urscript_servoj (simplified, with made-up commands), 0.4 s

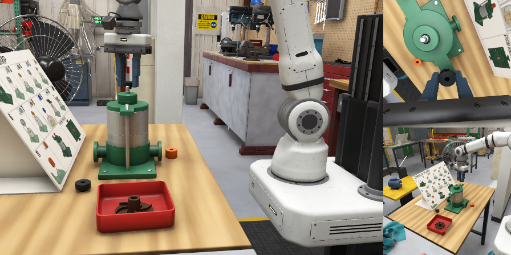R joints 9 8 101 0 70 -75, 533 -71 197, 1 0 -100, 92 -40 1, 30. Torso joints 370. Camera 516 869 319, -16 -96 -25, -99 15 3
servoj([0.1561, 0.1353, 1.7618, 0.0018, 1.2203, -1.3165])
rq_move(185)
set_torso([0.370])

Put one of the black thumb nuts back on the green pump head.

servoj([0.1564, 0.1403, 1.7677, 0.0023, 1.2113, -1.3152])
rq_move(252)
